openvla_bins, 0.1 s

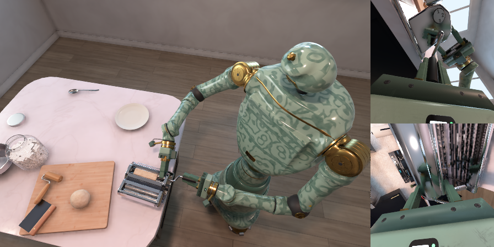R -100 234 974, -14 98 -15, 12 16 98, 54. L 2 256 1009, -91 -31 26, 17 -88 -44, 22. Camera 1017, 2 -59 -81

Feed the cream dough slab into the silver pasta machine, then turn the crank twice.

128 128 128 128 128 128 69 128 123 122 163 136 125 26
